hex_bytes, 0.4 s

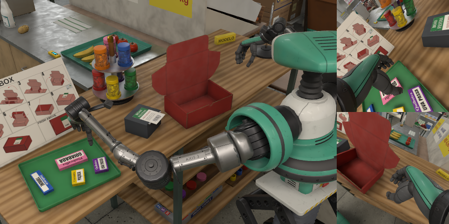R 333 739 1429, -21 95 -25, -75 1 66, 33, tips 15 23 124, 21 71 126, 4 71 125, -12 71 122, -27 73 109. L -306 830 1030, 5 100 1, 34 0 -94, 77, tips 15 0 124, 21 -92 125, 4 -93 126, -13 -93 121, -27 -94 107. Base. Camera 1820, 0 58 82, 100 1 0

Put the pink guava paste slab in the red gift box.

7F57FD7D179D8468CEA708008008008008008008008008008008008008008008004C58B484182281E60432C800800800800800800800800800800800800800800800800800800
